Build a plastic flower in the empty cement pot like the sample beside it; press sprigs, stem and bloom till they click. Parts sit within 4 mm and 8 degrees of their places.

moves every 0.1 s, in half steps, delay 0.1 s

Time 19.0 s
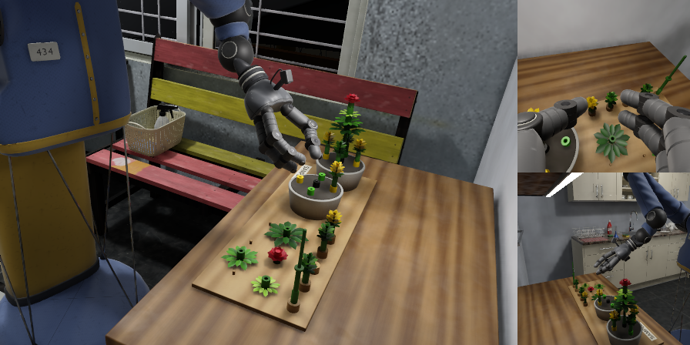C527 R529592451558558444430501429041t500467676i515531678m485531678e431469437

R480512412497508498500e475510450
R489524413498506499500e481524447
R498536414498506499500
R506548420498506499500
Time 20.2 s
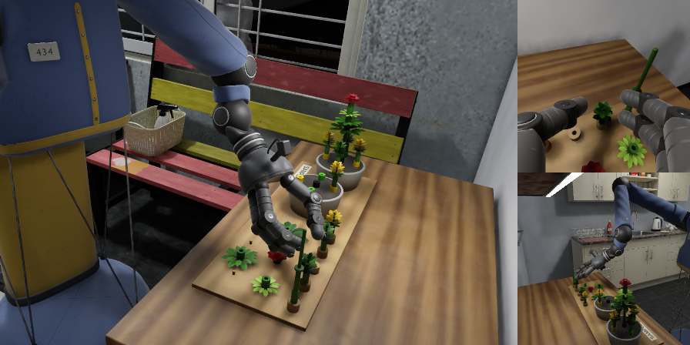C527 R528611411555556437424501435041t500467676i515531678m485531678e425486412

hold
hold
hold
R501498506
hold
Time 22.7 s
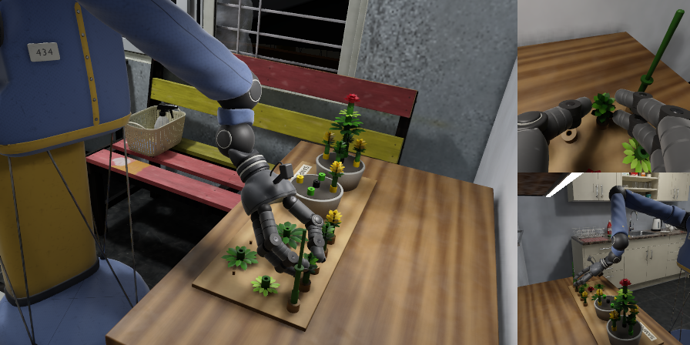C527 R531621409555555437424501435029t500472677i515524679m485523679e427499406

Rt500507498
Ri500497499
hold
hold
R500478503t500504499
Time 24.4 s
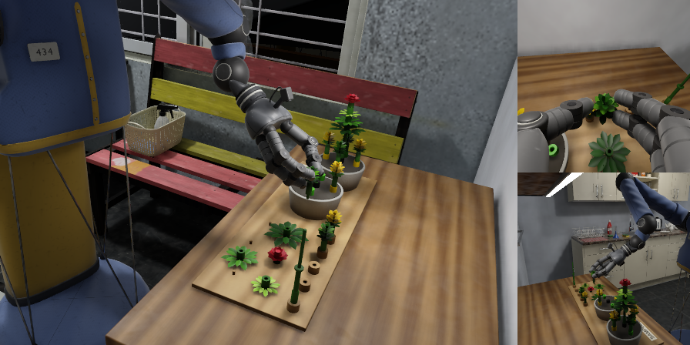C527 R533598451566555449439500421024t500475676i515523678m485522677e431480424

R524504596500482500500e529508538
R528506594500484500500i500495499m500496499
R531506594500484500500
R529506580500484500500t500505498
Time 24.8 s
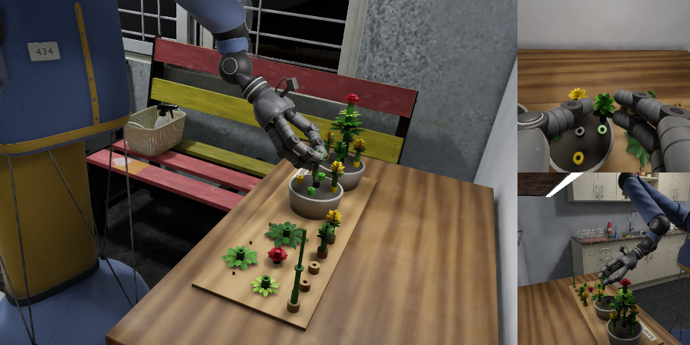C527 R539599472572555458449500414024t500476676i515522678m485522677e438481434

R526506563501488498500t500506498m500495499
R517504544501492498500
R509502529500494500500t500506498i500495499
R503498512
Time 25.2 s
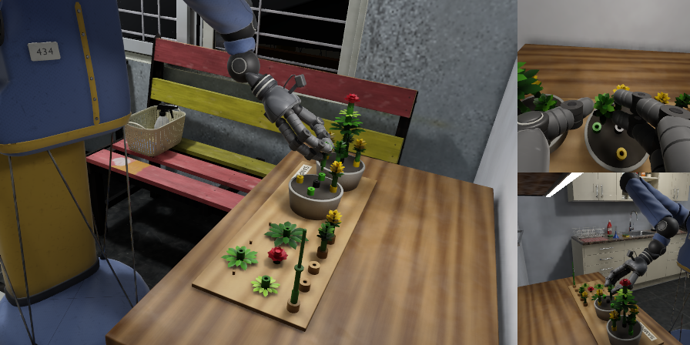C527 R545601487575555464457500410024t500476676i515522678m485522678e443485441

hold
R499498502501498498500
hold
hold
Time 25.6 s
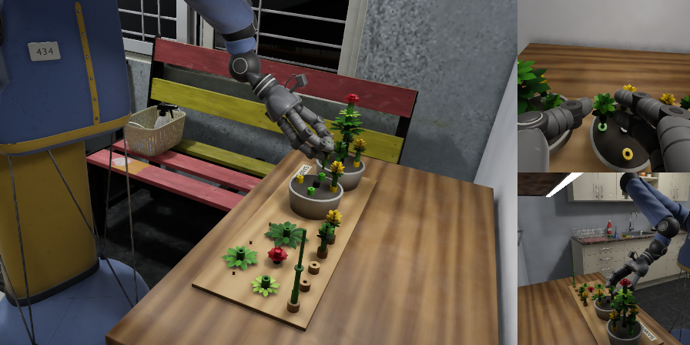C527 R545601488576555466459500409025t500475676i515523678m485522678e443485440

hold
hold
R497498500t500505499i500495498m500497499
hold
hold
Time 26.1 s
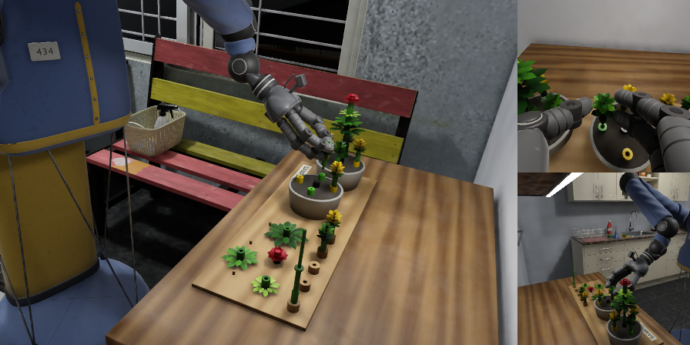C527 R545601488576555466459501409026t500474676i515523678m485522678e443485440

Rt500506498
hold
R499498502
R499500502
R498506503
R498508503
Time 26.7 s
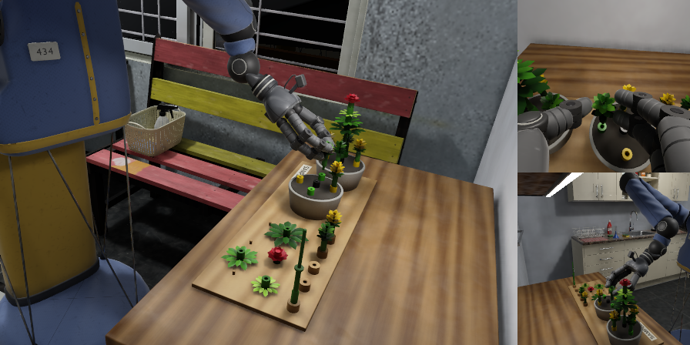C527 R545601488576555466459501409027t500474676i515523678m485523678e443485440

R498508503
R498508503
R498510503
R498510503
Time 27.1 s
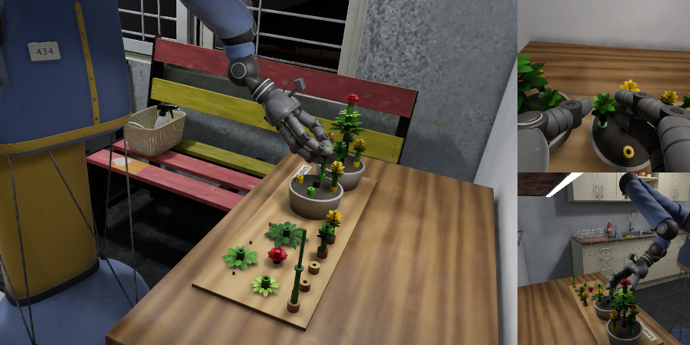C527 R545604488576555466459501409027t500474676i515523678m485523678e444487440

R499508502
R499506502
hold
hold
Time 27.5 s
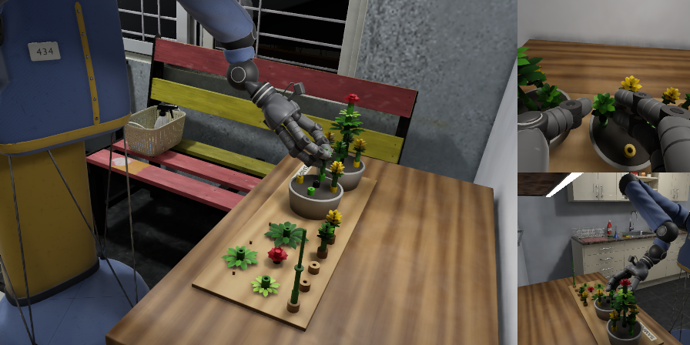C527 R545606488576555466459501409027t500474676i515523678m485523678e445488440

hold
R499500502t500509497i500493498m500494498
R499504502t500510497i500492498m500493498
R499508502
R499508502t500510497e503506502
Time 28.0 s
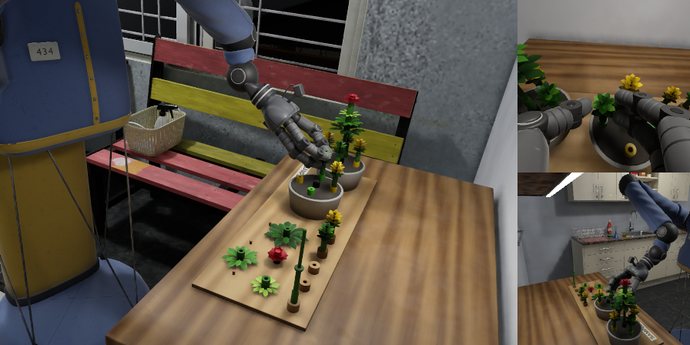C527 R545607488576555466459501409026t500474676i515523678m485522678e445489440

R498510503t500511497i500491498m500493498
R498512503t500512496i500490497m500492498
R499514502t500513495i500489496m500491497
Rt500513496i500487496m500491497
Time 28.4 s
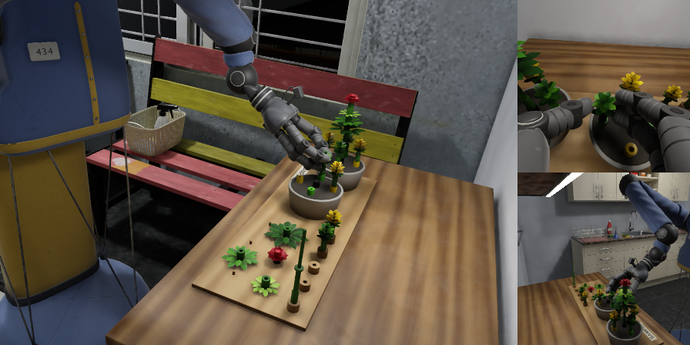C527 R545608488577554466459501409025t500475676i515524678m485521678e446489441

Rm500493498
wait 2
R499500502t500507498i500492498m500497499
R499496502t500501500i500499500m500499500
R499496502t500499500i500501500m500501500
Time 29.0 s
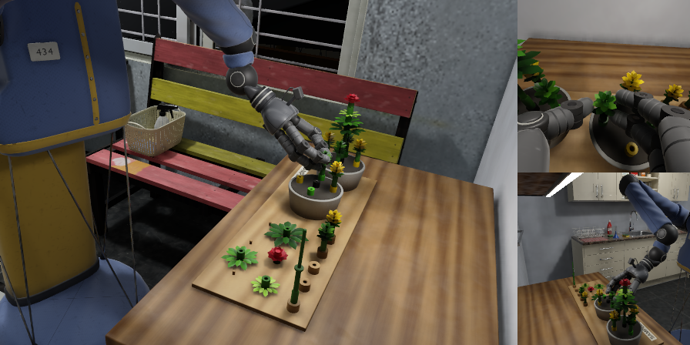C527 R545608488577555466459501409024t500475676i515525678m485519677e446490441

Rt500497500i500503500m500503500
Rt500496500i500504500m500504500
hold
Rm500503500
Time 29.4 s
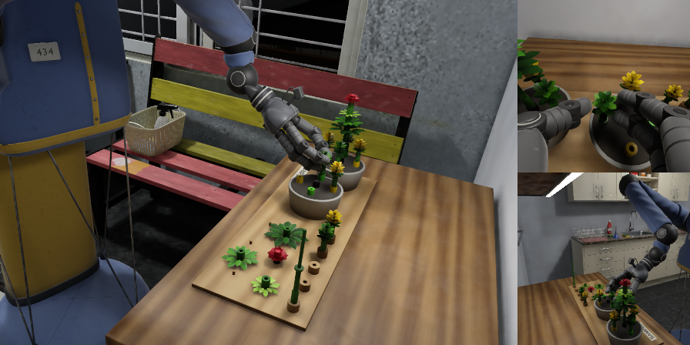C527 R545608488576555466459501409031t500472676i515528679m485523678e446489441

Rt500501500
R499494502t500497500i500502500m500507500
R496478502i500502499
R493456500500498500500m500506500
R492438480500492500500t500498500
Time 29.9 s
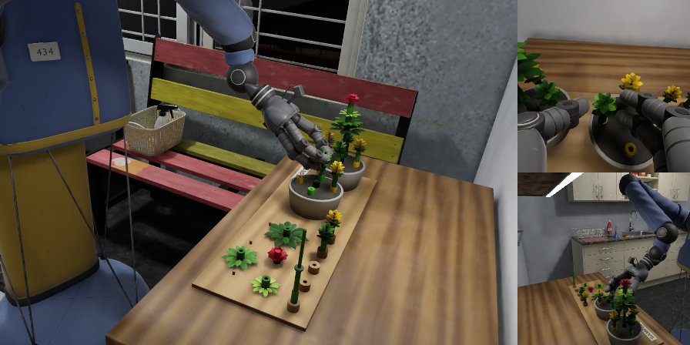C527 R545606488576555466459501409038t500469676i515530679m485528678e445488441

R492430457500484500500e428456416
R490438441502478501500e409454400
R490450431502474501500e401472384
R491464427500472500500e397500369
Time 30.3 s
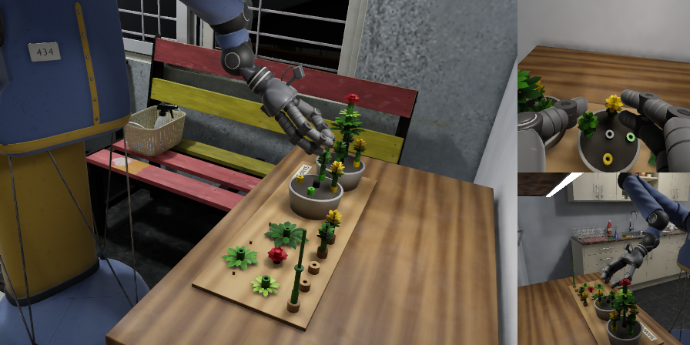C527 R543593480579555474468500405041t500467676i515531678m485531678e431478427

R491478424501472498500e395522365
R492488423503470500500
R492494418502468501500
R490500414500466500500
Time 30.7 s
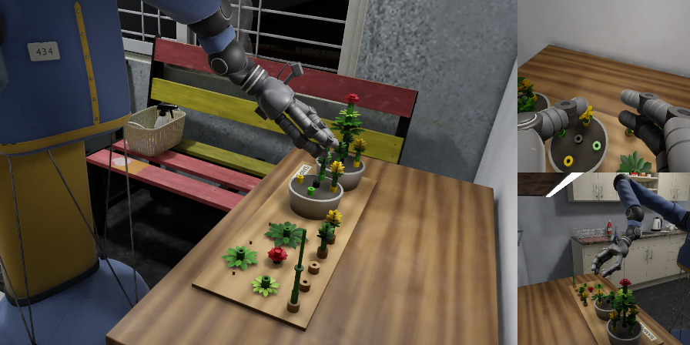C527 R541587463583555490488500401041t500467676i515531678m485531678e409479401

R490514411501466498500e398564399
R491530410501464498500e412570414
R492554418500468500500
R493572431500474500500
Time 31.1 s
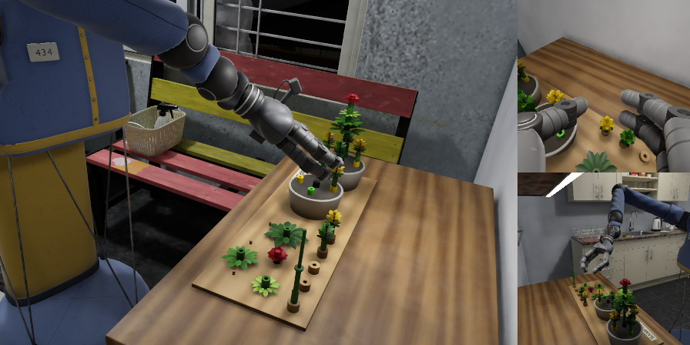C527 R539591444582556511513500401041t500467676i515531678m485531678e387491380

R496576450501480498500
R497568466501486498500
R496552482500492500500e501542486
R497532490500496500500e505526494
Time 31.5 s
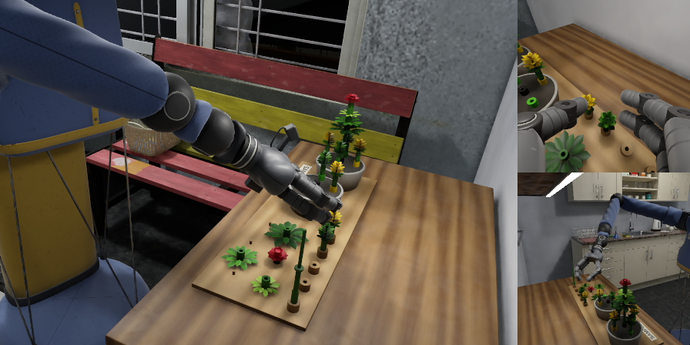C527 R538606432580555524529500404041t500467676i515531678m485531678e382506371

R500514497
R500504500
hold
hold
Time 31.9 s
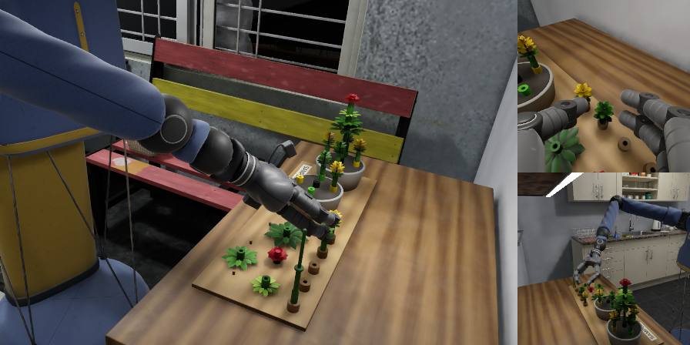C527 R538611430579555525531500405041t500467676i515531678m485531678e382509371

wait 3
R501496506
hold
hold
R508512503
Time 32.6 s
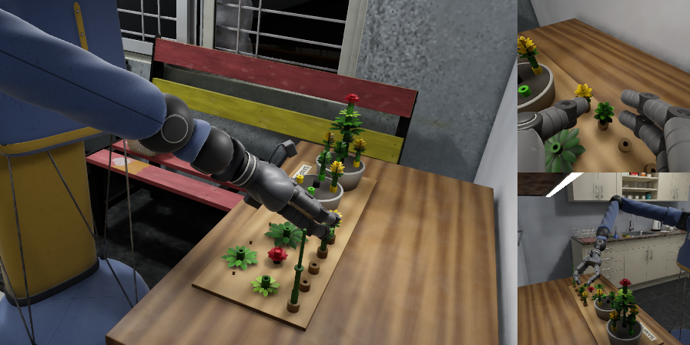C527 R538611431579555525531500405041t500467676i515531678m485531678e382509371

R515528506
R515534506
R509530504
R502524504
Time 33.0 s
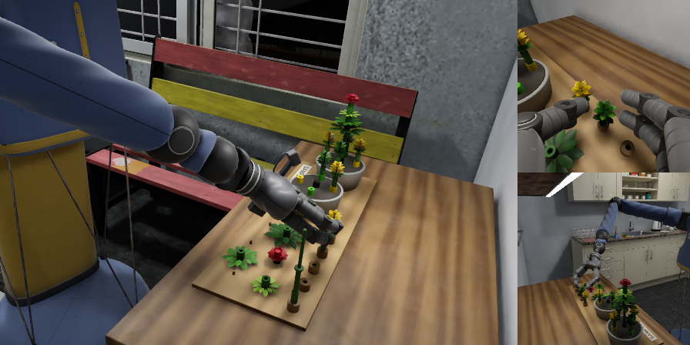C527 R541617431579555525531500405041t500467676i515531678m485531678e386513371

R499518504
R500508503
hold
hold
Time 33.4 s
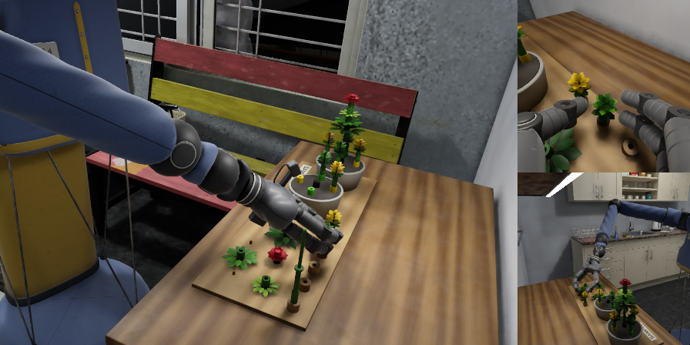C527 R541621431579555525530500405041t500467676i515531678m485531678e387516371

Rt500503500i500496500m500496500
Rt500504500
Ri500496500m500496500
Rt500504500i500496500m500496500
Rt500504500i500496500m500496500
Rt500504500i500496500m500496500
